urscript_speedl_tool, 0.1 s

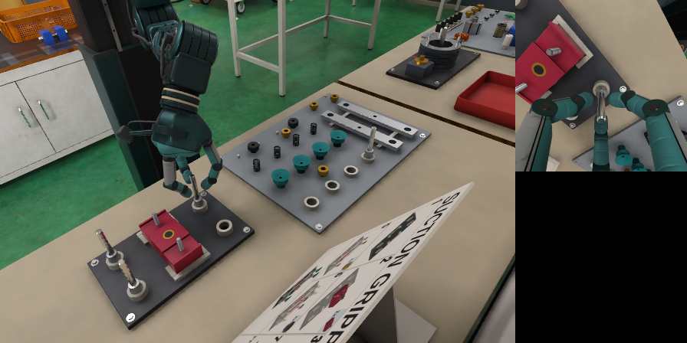R -145 419 456, 0 100 0, 46 0 89, 25, tips 0 -21 153, 18 10 153, -18 10 153. Base. Camera 1350, -4 66 75, 100 6 0

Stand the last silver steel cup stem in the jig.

speedl(in_tool([-0.005, 0.007, -0.164, 0.00, 0.00, 0.00]), a=5)
rq_move(212)
set_thumb([0.000, 0.000, 0.000])
set_index([0.000, 0.000, 0.000])
set_middle([0.000, 0.000, 0.000])
set_base([0.000, 0.000, 0.00])
